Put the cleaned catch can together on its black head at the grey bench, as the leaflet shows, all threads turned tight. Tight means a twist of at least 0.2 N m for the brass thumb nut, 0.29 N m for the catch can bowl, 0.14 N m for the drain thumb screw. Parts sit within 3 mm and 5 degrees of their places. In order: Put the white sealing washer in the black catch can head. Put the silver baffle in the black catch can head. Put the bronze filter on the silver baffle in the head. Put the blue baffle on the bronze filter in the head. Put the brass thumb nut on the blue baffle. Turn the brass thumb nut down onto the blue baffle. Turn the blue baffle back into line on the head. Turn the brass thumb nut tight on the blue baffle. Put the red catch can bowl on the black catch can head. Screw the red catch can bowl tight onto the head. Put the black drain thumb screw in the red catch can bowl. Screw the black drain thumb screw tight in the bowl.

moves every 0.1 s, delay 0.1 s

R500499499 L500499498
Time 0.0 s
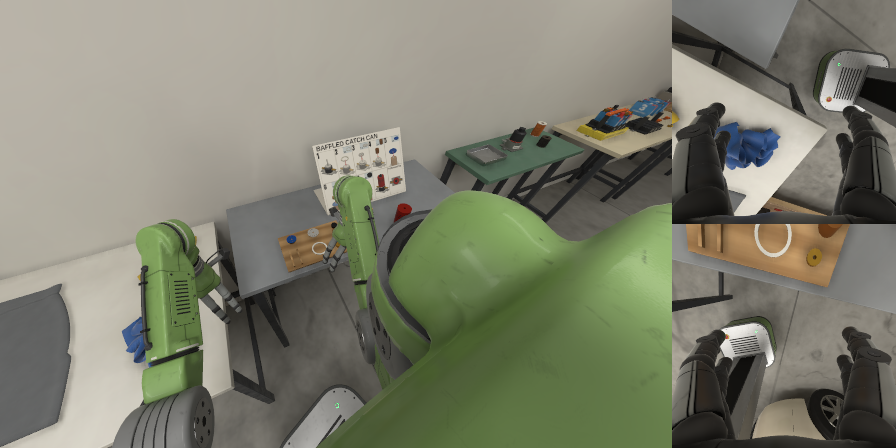C547 R512648362499600501579500562126t518426647i518574647m482574647r482426647e526614291 L420648324500600500578500438126t518574647i518426647m482426647r482574647e444606253 E454548

B503497495
B509490483
B517479467
R501502503 L501501504 B525469452
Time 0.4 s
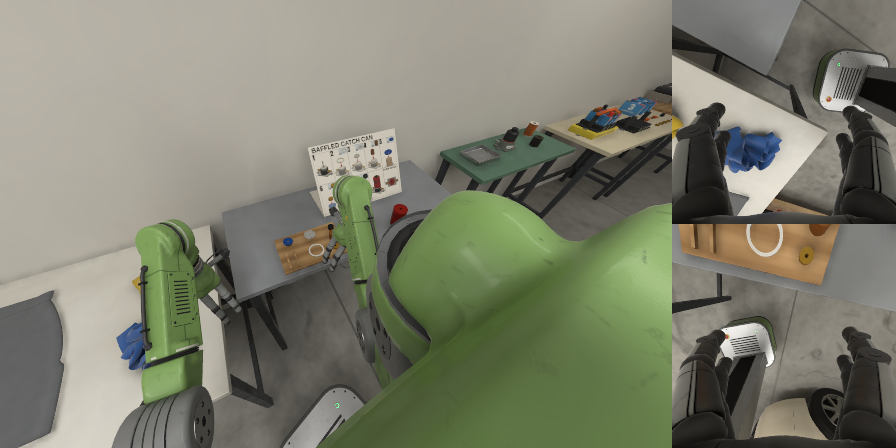C547 R512648363500600502579499562126t518426647i518574647m482574647r482426647e526614292 L420648325500600501578500438126t518574647i518426647m482426647r482574647e444606254 E454548

B531461440
B534456432
B535455430
B534456432
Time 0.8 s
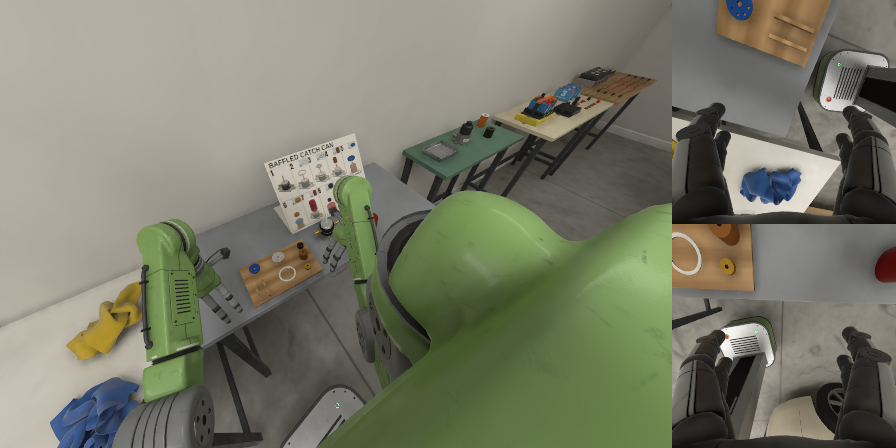C547 R512649362500600501579500562126t518426647i518574647m482574647r482426647e525614288 L420649324500600500578499438126t518574647i518426647m482426647r482574647e444606248 E454548

B530461439
B524468449
B518478463
B510488480
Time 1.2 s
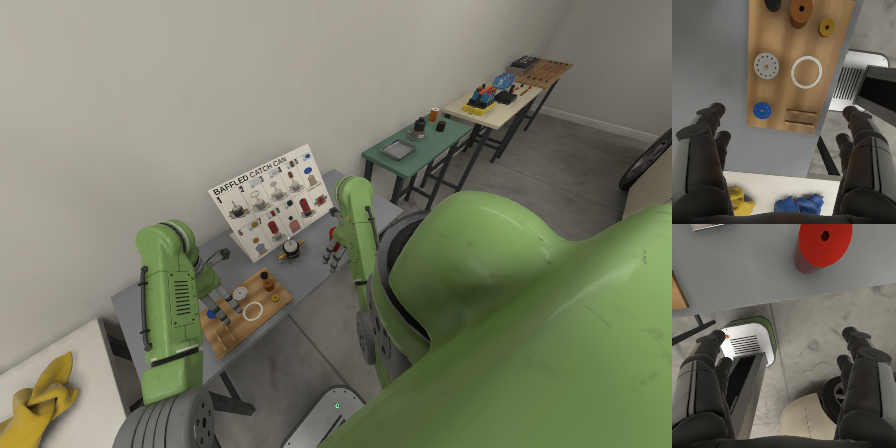C548 R512649360499600501579500562126t518426647i518574647m482574647r482426647e525614287 L420648323500600499578500438126t518574647i518426647m482426647r482574647e443606249 E454548

hold
hold
hold
hold
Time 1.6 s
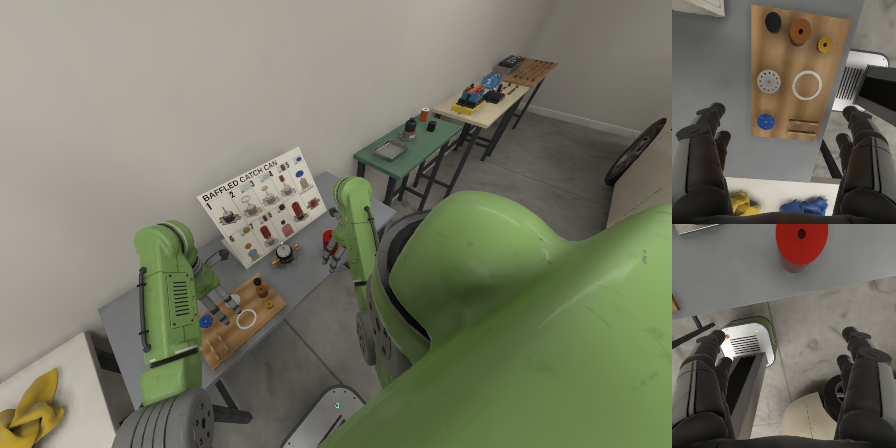C547 R512648361499600501579500562126t518426647i518574647m482574647r482426647e526614290 L420648323500600500578500438126t518574647i518426647m482426647r482574647e444606253 E454548

hold
hold
hold
hold
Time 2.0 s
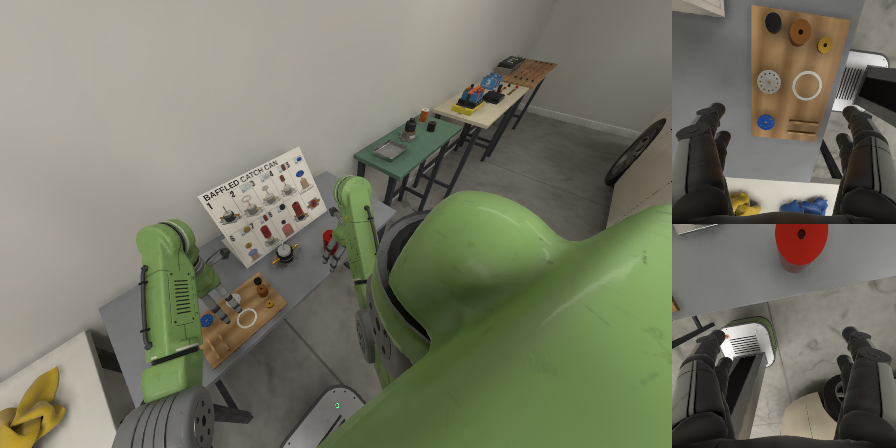C547 R512649362499600501579500562126t518426647i518574647m482574647r482426647e526614290 L420648324500600500578500438126t518574647i518426647m482426647r482574647e444606253 E454548

hold
E502501
E519506
E548516
